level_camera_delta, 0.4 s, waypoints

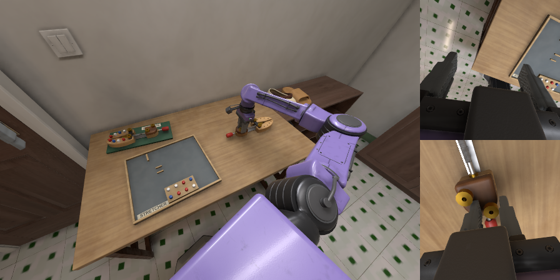R 174 533 552, 0 100 0, 34 0 -94, 28. L -533 277 198, 0 100 0, 78 0 63, 94. Base. Head -39 49. Camera 593, 0 75 66, 100 0 0

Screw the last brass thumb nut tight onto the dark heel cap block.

R495499498500414500500 L500500500 B500500500 E500500
